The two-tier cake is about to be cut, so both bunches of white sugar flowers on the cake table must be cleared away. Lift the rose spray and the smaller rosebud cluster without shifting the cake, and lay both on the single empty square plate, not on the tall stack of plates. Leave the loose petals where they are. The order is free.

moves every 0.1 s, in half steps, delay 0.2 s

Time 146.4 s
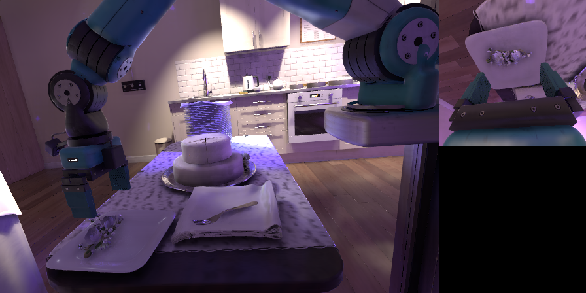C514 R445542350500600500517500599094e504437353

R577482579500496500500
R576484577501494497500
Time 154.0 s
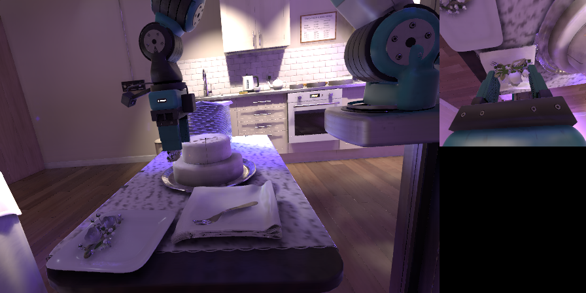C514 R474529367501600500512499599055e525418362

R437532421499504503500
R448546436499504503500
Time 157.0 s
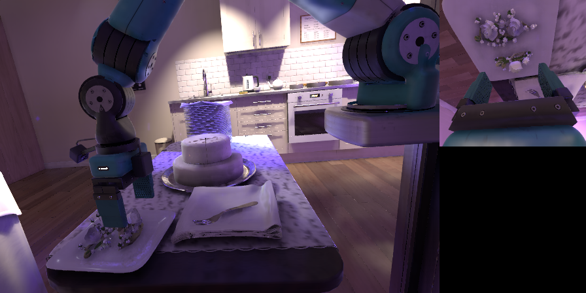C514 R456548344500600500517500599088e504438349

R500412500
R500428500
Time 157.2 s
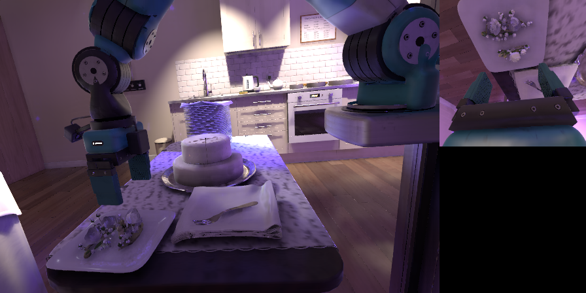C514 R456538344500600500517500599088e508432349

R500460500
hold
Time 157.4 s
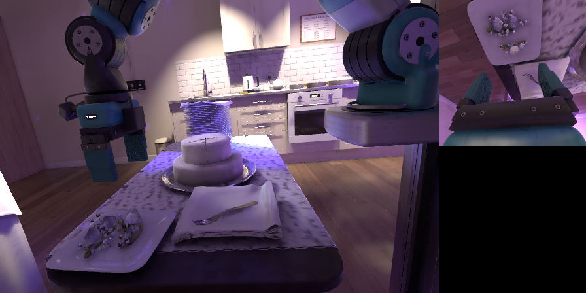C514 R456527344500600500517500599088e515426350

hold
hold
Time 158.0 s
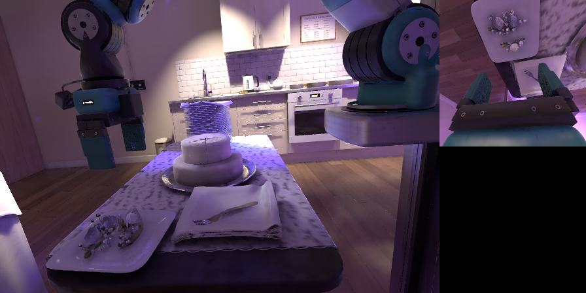C514 R456525344500600500517500599088e516425350

hold
hold
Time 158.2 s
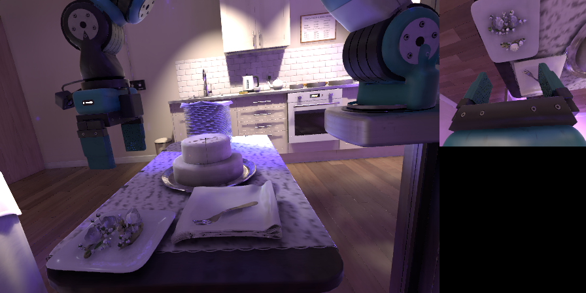C514 R456525344500600500517500599088e516425350

hold
hold
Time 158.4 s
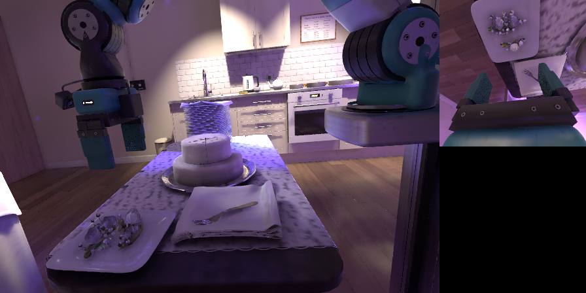C514 R456525344500600500517500599088e516425350

done
